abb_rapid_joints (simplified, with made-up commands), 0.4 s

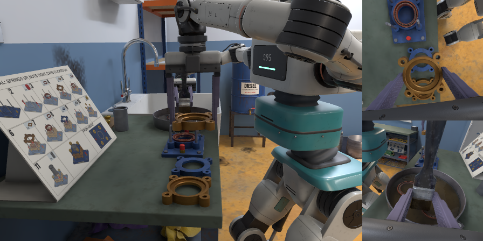R joints 80 101 -96 93 -24 82 -104, 326 -381 73, 14 89 -44, 99 -16 0, 50. L joints 107 36 -86 104 107 -100 -34, 417 136 144, 0 0 -100, -97 25 0, 94. Torso joints 301. Base. Camera 584 796 331, -19 -94 -27, -98 21 -2
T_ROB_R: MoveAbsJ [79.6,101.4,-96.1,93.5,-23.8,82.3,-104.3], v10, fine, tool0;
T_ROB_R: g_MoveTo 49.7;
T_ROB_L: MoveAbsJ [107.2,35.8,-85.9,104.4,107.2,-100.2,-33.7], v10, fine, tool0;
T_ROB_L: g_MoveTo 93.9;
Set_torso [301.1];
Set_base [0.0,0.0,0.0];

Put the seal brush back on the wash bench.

T_ROB_R: MoveAbsJ [81.2,89.3,-96.3,80.0,-23.3,84.9,-104.1], v200, fine, tool0;
T_ROB_R: g_MoveTo 39.9;
T_ROB_L: MoveAbsJ [107.3,35.8,-85.9,104.4,107.2,-100.2,-33.6], v10, fine, tool0;
T_ROB_L: g_MoveTo 83.8;
Set_torso [303.2];
Set_base [0.2,0.0,0.0];
